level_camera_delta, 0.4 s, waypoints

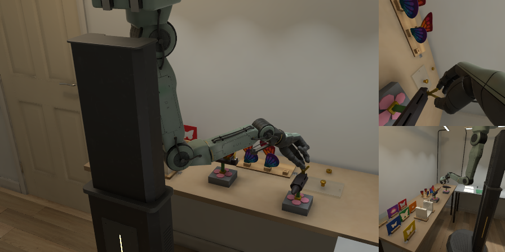R 423 842 1436, 61 75 -25, 40 -3 91, 20, tips 20 36 148, 31 76 150, 7 76 149, -14 48 79. Base. Camera 1015, -2 42 91, 100 4 0

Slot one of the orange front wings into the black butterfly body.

R475462552501497502501t500500500i500500500m501500500r500500500 B500500500
